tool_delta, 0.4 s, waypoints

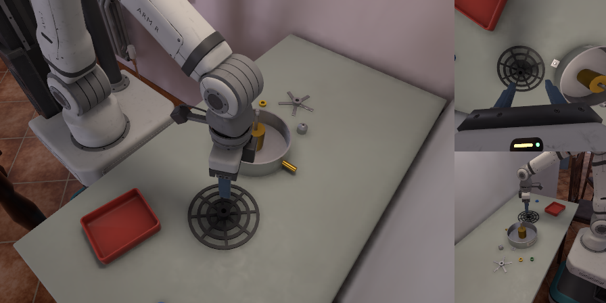R 9 499 329, 0 100 -1, 22 1 97, 63. Camera 604, 1 79 62, 100 -1 0

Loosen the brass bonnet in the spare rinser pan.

R487588449500500500500
